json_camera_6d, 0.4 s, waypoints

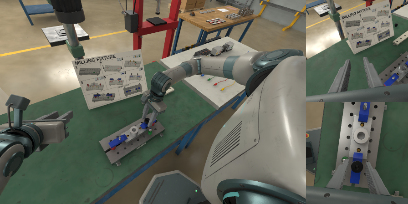R -32 101 765, -26 72 64, -60 -64 48, 45. L -305 45 476, -15 -19 97, 99 -2 15, 35. Camera 1603, 10 -66 -75
{"right": {"position": [-0.032, 0.101, 0.765], "rotation": [-0.753, 0.264, -0.603, -0.605, -0.639, 0.475], "gripper": 0.045}, "left": {"position": [-0.305, 0.045, 0.476], "rotation": [0.009, -0.981, -0.193, 0.988, -0.021, 0.154], "gripper": 0.035}}

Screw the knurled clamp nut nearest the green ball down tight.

{"right": {"position": [-0.032, 0.102, 0.766], "rotation": [-0.789, 0.404, -0.462, -0.606, -0.636, 0.478], "gripper": 0.045}, "left": {"position": [-0.305, 0.045, 0.476], "rotation": [0.009, -0.981, -0.194, 0.988, -0.022, 0.153], "gripper": 0.035}}
